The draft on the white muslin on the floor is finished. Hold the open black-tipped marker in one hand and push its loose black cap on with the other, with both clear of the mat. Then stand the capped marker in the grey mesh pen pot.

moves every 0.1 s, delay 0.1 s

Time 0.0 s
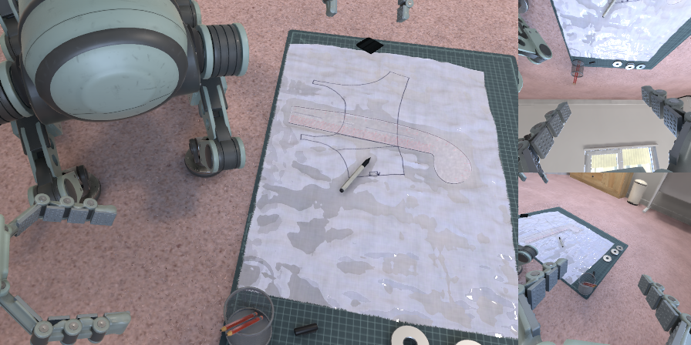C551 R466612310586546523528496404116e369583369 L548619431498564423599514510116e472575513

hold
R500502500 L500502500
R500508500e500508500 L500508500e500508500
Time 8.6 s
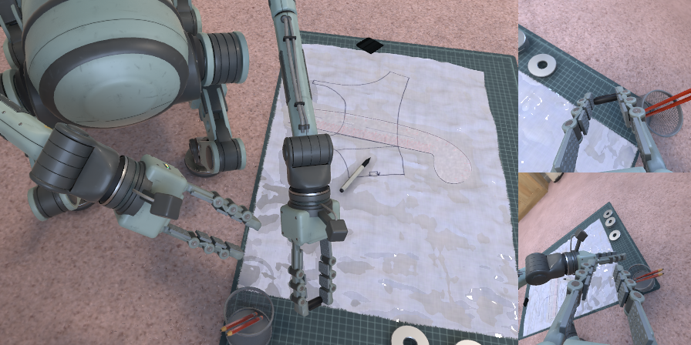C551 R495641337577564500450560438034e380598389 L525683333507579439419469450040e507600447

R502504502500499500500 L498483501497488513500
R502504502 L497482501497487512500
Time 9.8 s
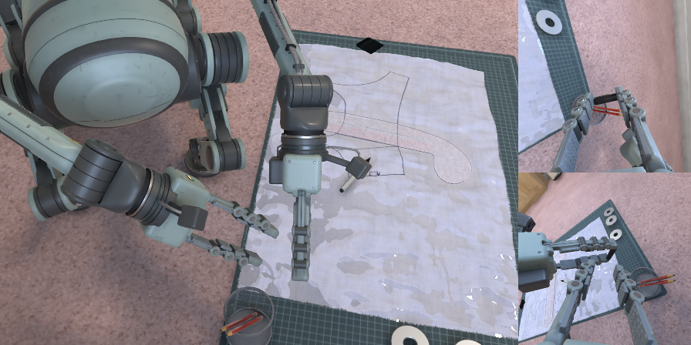C551 R502647337577564500450560438034e385596384 L517656336501574433489433426040e494603459

R503501499 L492484501499492509500e500500505
L496490501500495506500e501500503
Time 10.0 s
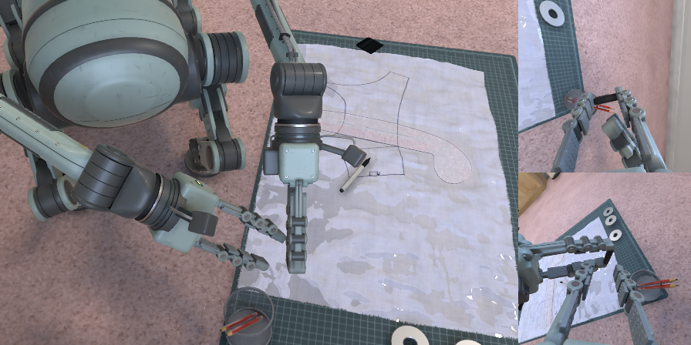C551 R504648336576565500450560438034e387596383 L515651336501573432502432427040e494603460

L498496500e501500501
Le501500501
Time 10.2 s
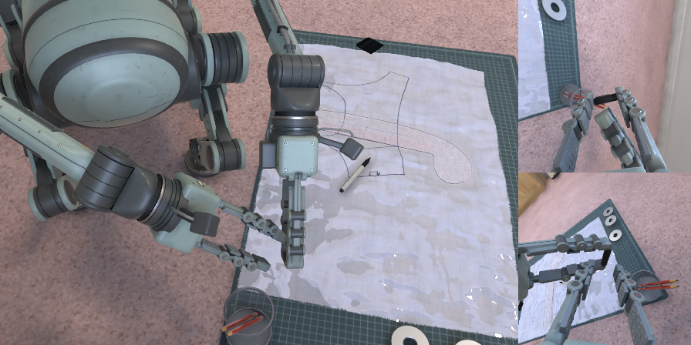C551 R504648336576564500450560438034e387596383 L514649336500573432509432427040e494603461

hold
hold
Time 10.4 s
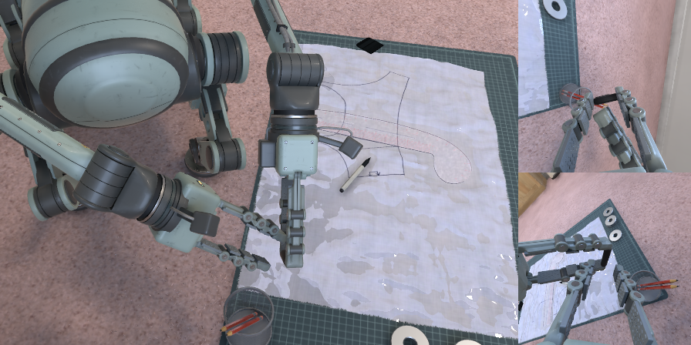C551 R504648336576565500450560438034e387596383 L514649336500573432509432427040e494603461

hold
Re496497494
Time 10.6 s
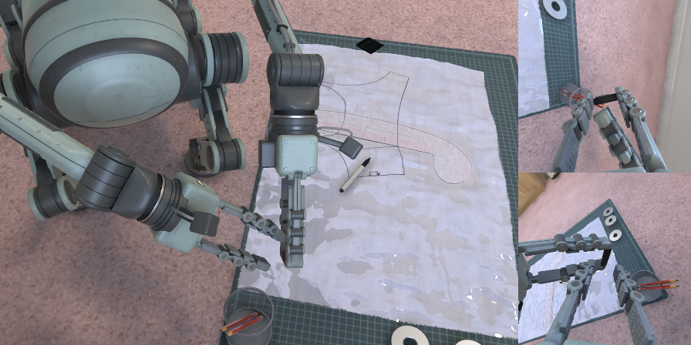C551 R504648336576565500450560438034e387596383 L514649336500573432509432427040e494603461

Re493494487
Re493493486
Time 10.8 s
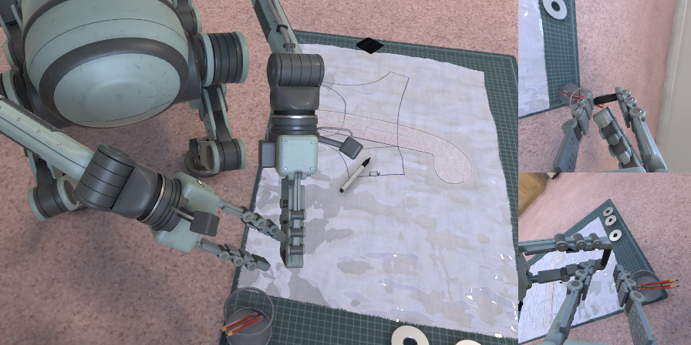C551 R504648336576565500450560438034e386595382 L514649336500573432509432427040e494603461

R502501499499501498500
R505502499498503497500
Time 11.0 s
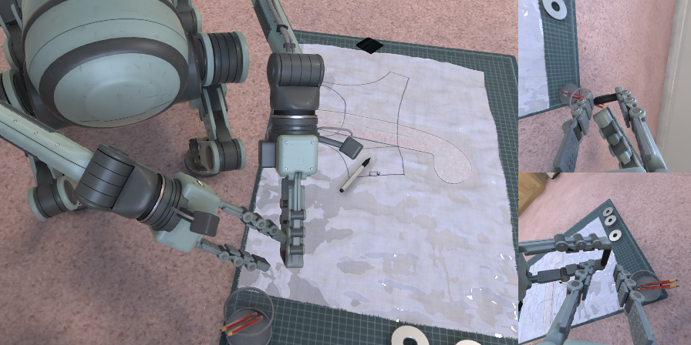C551 R504648336577564500450560437034e385594379 L514648336500573432509432427040e494603461

R509503497497505495500
R513505495495507493466
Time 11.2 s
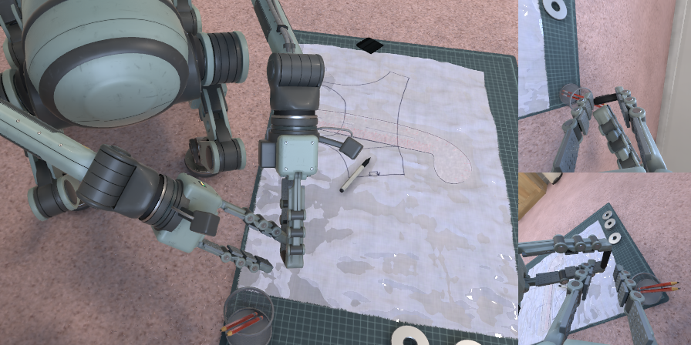C551 R506649336578562496450560438034e385594380 L514649336500573432509432427040e494602461

R511505496495507493500
R507503498496505495500
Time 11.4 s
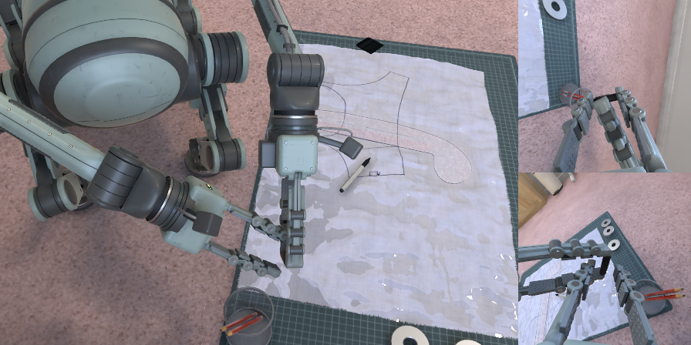C551 R509650335581557490450560438034e387595382 L514649336500573432509432427040e494603461

R503502499
hold
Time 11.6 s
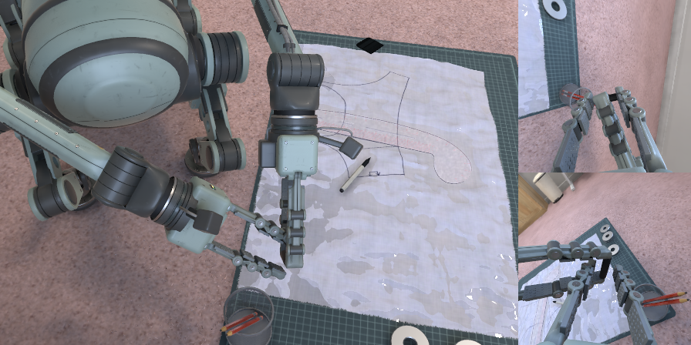C551 R510651335583554486450561438029e388596384 L514649336500573432509432427040e494602461

hold
hold
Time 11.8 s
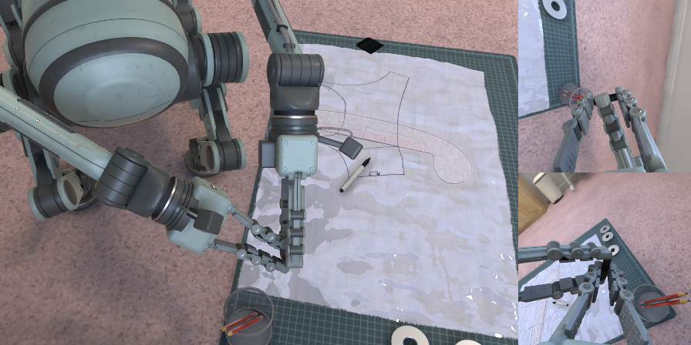C551 R510651334583554486450561438012e388596385 L514649336500573432509432427040e494602461

hold
hold
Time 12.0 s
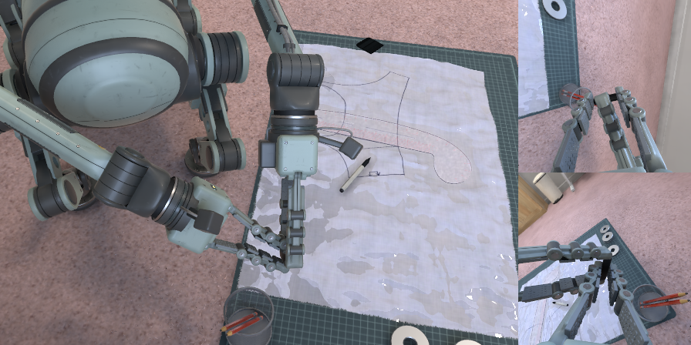C551 R510651334583554486450561438011e388596385 L514649336500573432509432427040e494603461

hold
L500500500500500500517
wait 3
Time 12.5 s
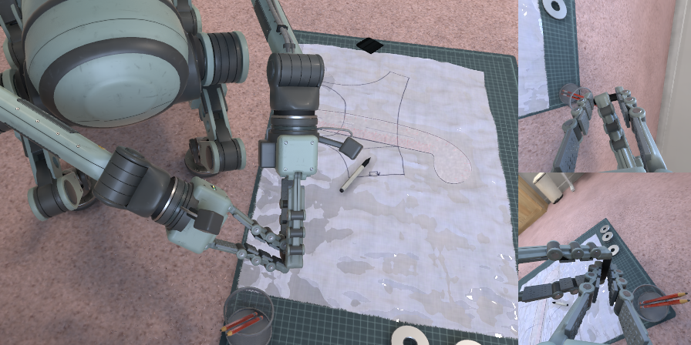C551 R510651334583554486450560438011e388596385 L514649336500573432509432427041e494603461

hold
R501500500
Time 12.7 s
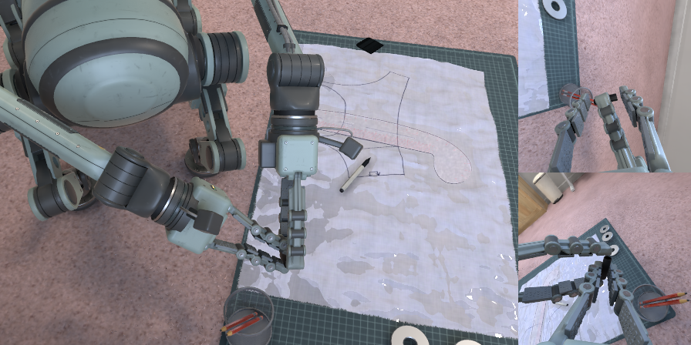C551 R510651334583554486450560438011e388596385 L514649336500573432509432427057e494603461

hold
hold
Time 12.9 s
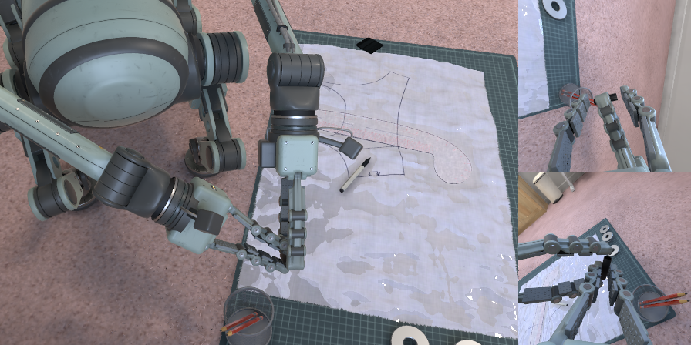C551 R510651334583554486450560438011e388596385 L514649336500573432509432427057e494603461

L500499501
L500497503
L500494506
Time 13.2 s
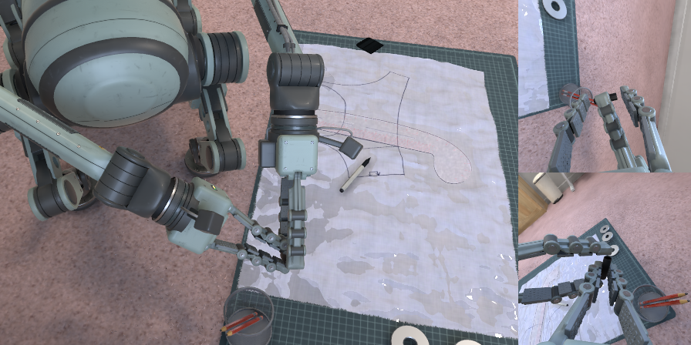C551 R510651334583554486450560438011e388596385 L514648336500573432509432427057e494602461

L501487513500501500500
L503484519501503499500
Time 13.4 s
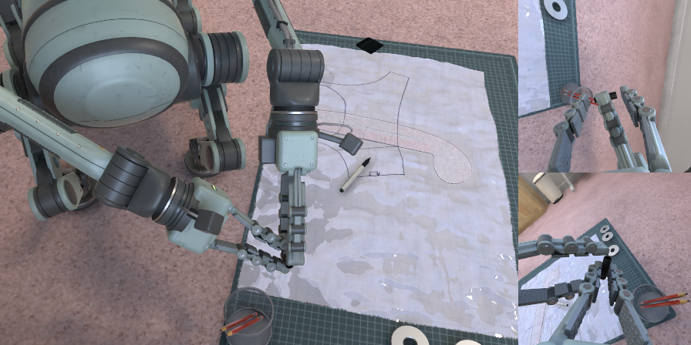C551 R510651334583554486450560438011e388596385 L514647338500573432509432427057e494602462

L505490518503507498500
L508498516504511497477
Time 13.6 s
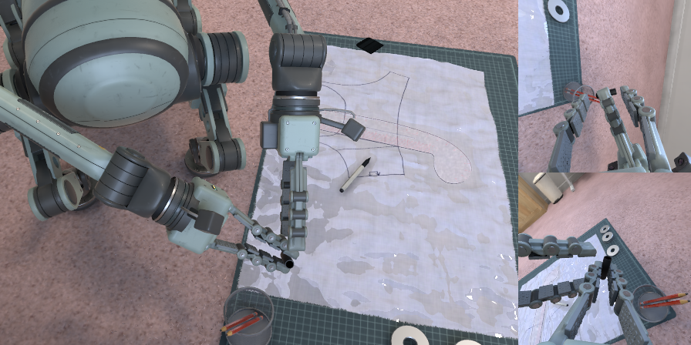C551 R510651334583554486450561438011e388596385 L514643342499574432507432427057e496602466

L511502516505515497500
L513502516506517496500
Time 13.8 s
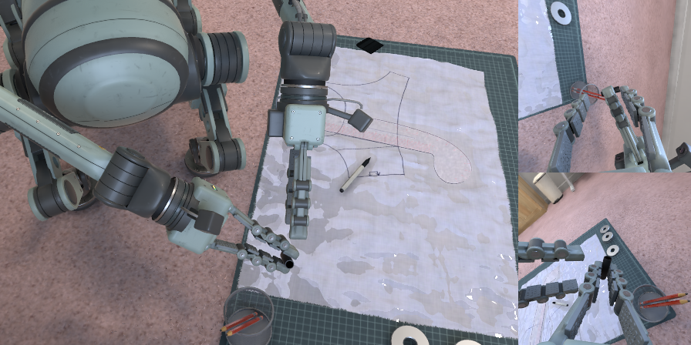C551 R510651334583554486450561438011e388596385 L516643345496576435499435424057e502600469

L514502516507517496500
L513504517507517496500
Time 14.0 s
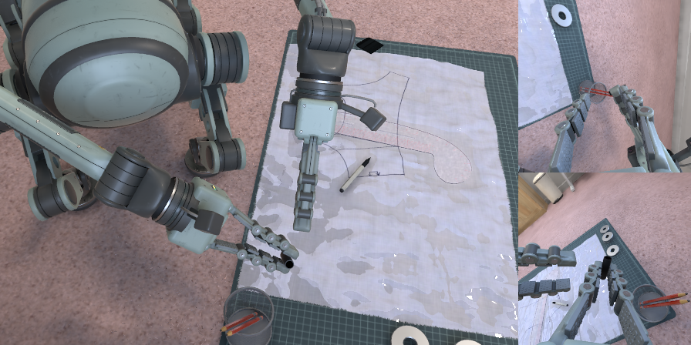C551 R510651334583554486450560438011e388596385 L519643349490579439487438422050e510598470

L513504517506517496500
L512504517506517496500
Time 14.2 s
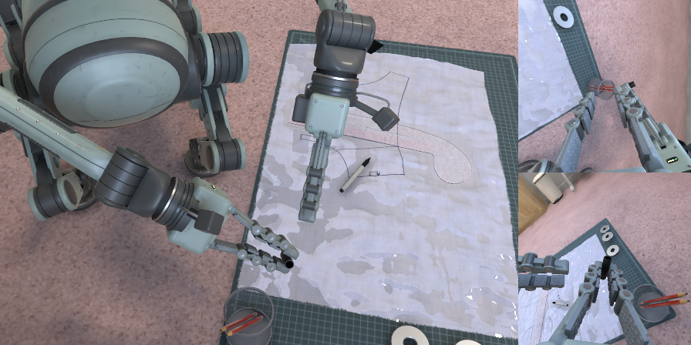C551 R510651334583554486450560438011e388596385 L522644353485582445475443422034e518595471

L511505517507517496500
L511507516507517496500
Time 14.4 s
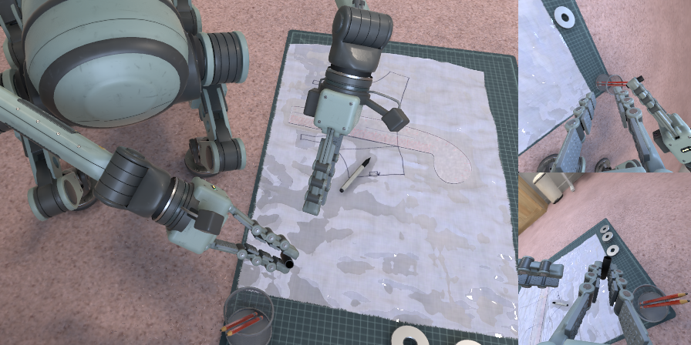C551 R510651334583554486450560438011e388596385 L524645357481585451463448423034e525591471

L511507516506517495500
L511507517506517495500
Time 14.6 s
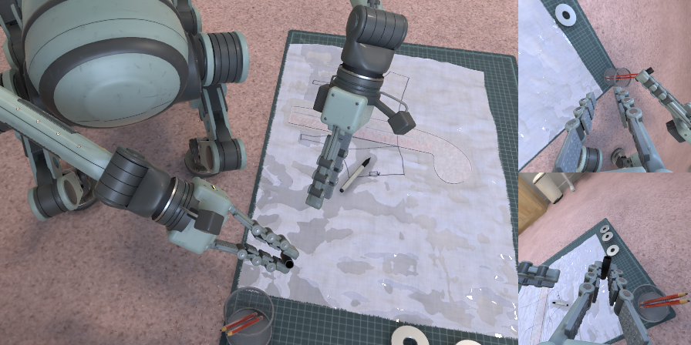C551 R510651334583554486450560438011e388596385 L527646360477588459451453426034e530588470

L510507516506516495500
L510508516506516495500
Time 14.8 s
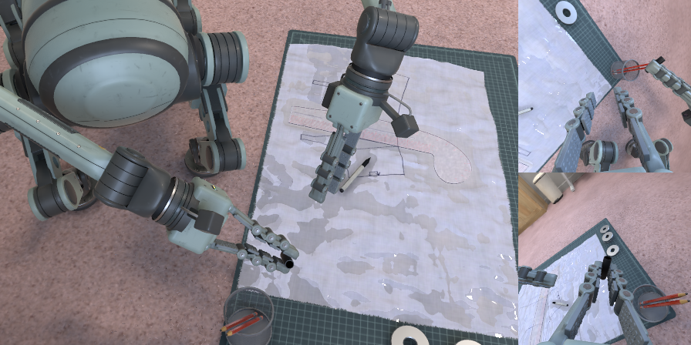C551 R510651334583554486450560438011e388596385 L529648364476591466440458432034e534586469

L509508516506517495500
L509509515506517495500
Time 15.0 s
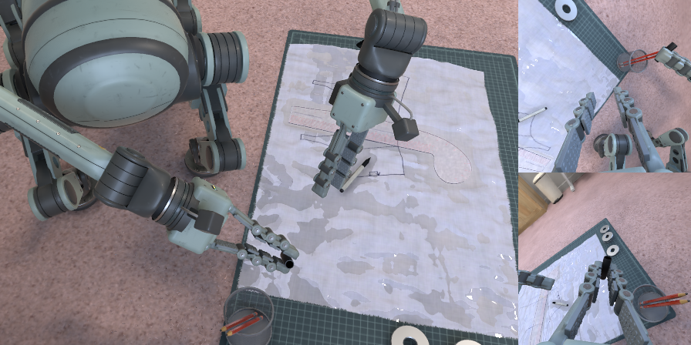C551 R510651334583554486450560438011e388596385 L531650368476593473430464438034e537584469

L509511515507516495500
L507511515507516495500
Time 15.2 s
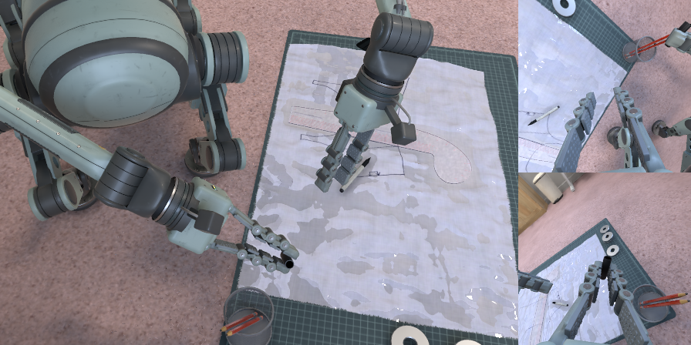C551 R510651334583554486450560438011e388596385 L533652371476595481421469446034e540582467

L507511515506517495500
L507512515506517495500
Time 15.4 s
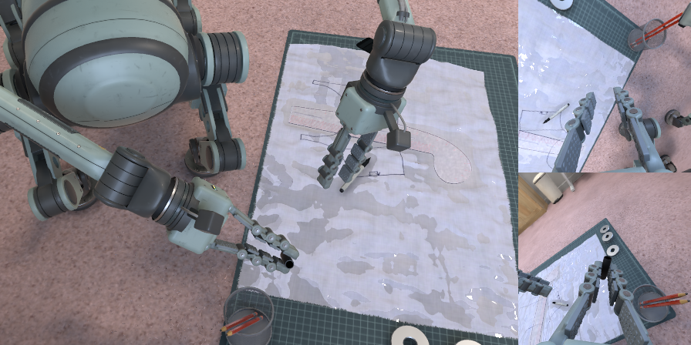C551 R510651334583554486450560438011e388596385 L535654375478597489414475455034e542580465

L508512515506516495500
L507512515506516494500
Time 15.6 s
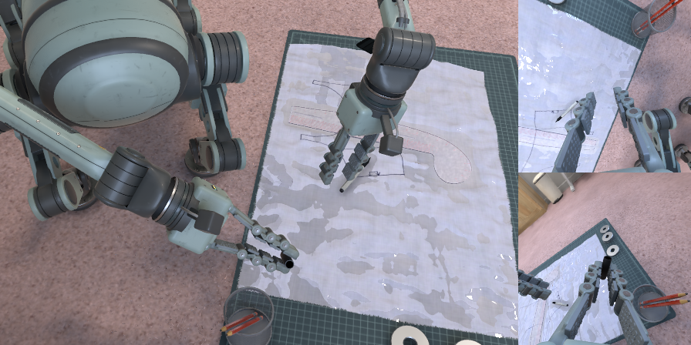C551 R510651334583554486450560438011e388596385 L537657378481598496408481466034e543579464

L506513514506516494500
L505514514507516494500
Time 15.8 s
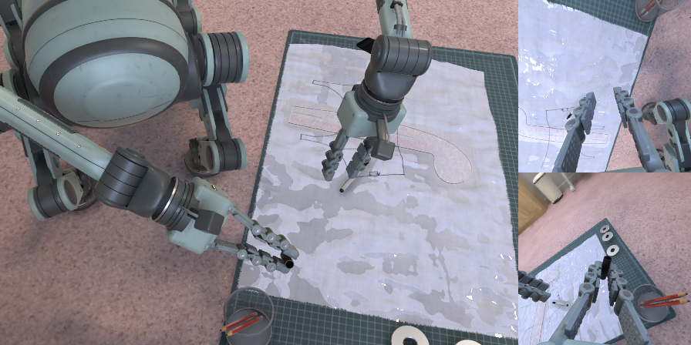C551 R510651334583554486450560438011e388596385 L538660381485599503404486477034e544579462

L505515513507517494500
L504516514506517495500
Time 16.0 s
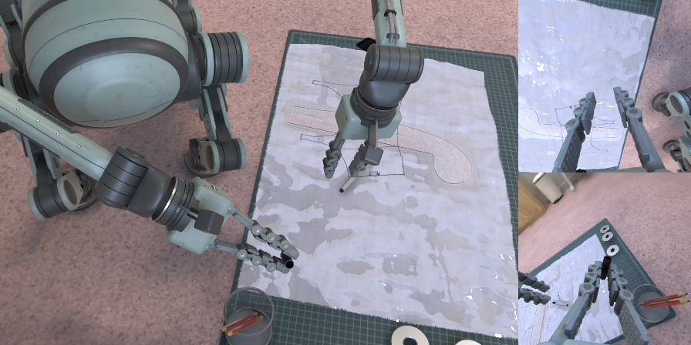C551 R510651334583554486450560438011e388596385 L539663385490599509401491489034e544579461

L504516514506516495500
L505516514506516494500
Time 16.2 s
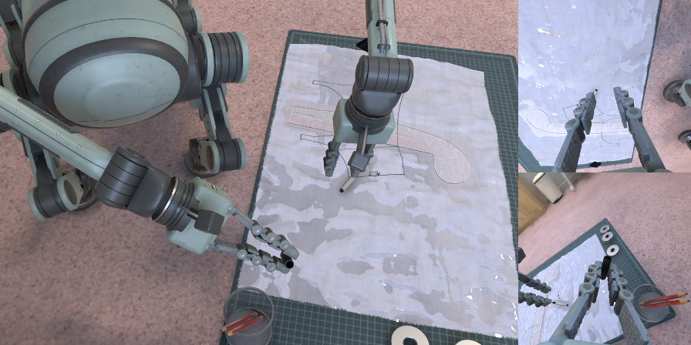C551 R510651334583554486450560438011e388596385 L540666388496599515400495502034e544579459

L504516513507516494500
L503517512507516494500
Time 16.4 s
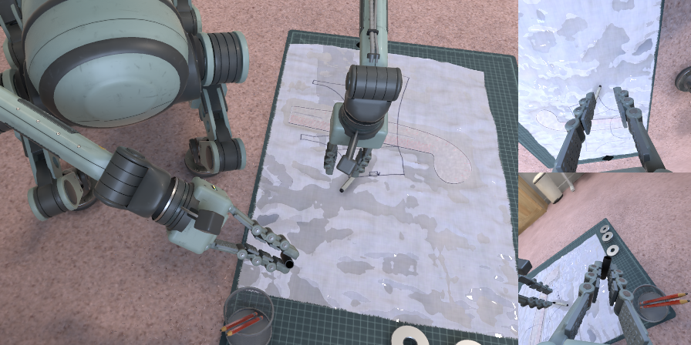C551 R510651334583554486450560438011e388596385 L542670391503598520401500515034e544579458

L502519512506516494500
L501520513507516494500
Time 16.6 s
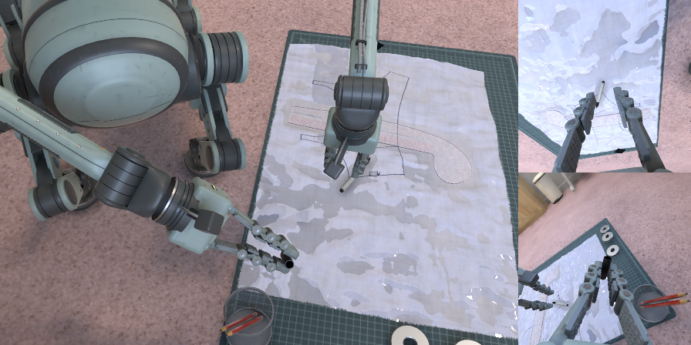C551 R510651334583554486450560438011e388596385 L542674394510596525404503527034e543580456

L501519512507516494500
L501519512506516494500
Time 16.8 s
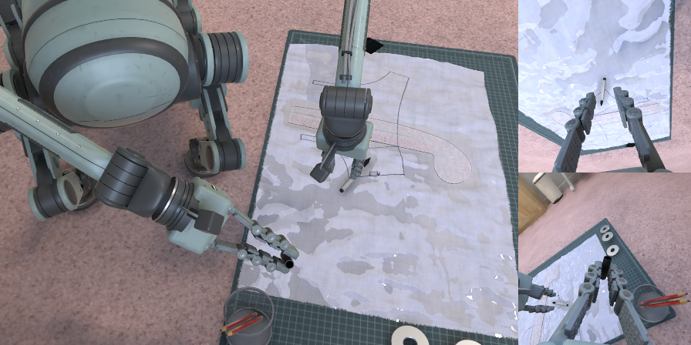C551 R510651334583554486450560438011e388596385 L543678397518594528408505539034e541582454

L502519512506515494500
L501520510506513495500
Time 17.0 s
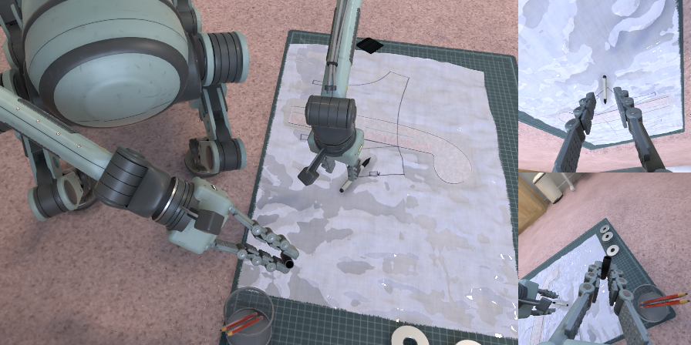C551 R510651334583554486450560438011e388596385 L543683399526592530414507551034e540583453

L503523509504509497500
L505523508502505498500
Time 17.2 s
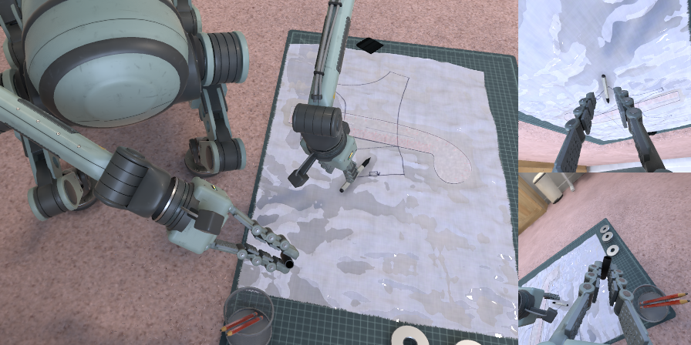C551 R510651334583554486450560438011e388596385 L543687402533589532420508560034e538585451

L505519506
L503514503
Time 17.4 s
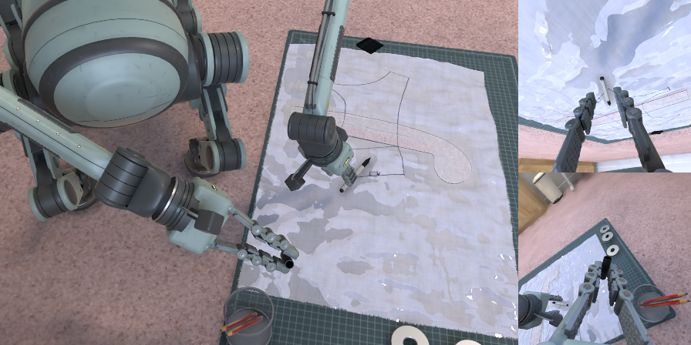C551 R510651334583554486450560438011e388596385 L545693404535588532423508563034e535586450

L502507502
hold
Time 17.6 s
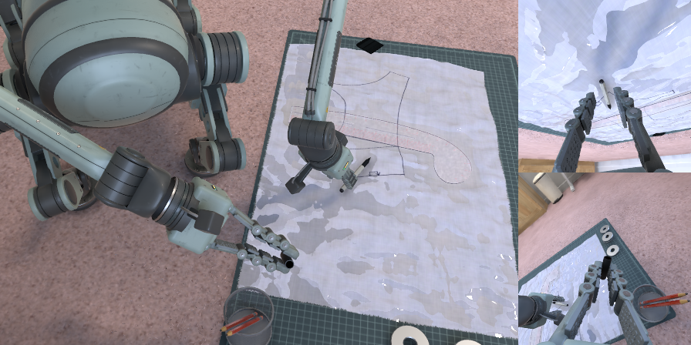C551 R510651334583554486450560438011e388596385 L545696404536588532423508563034e534587449

hold
hold
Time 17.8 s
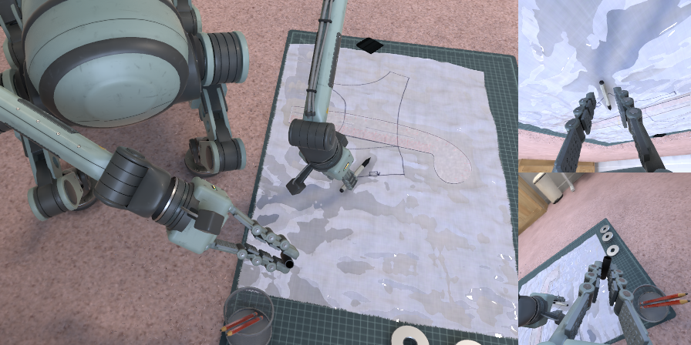C551 R510651334583554486450561438011e388596385 L545696404536588532423508563034e534588449

L504507501502499499500
L507514502503499499500
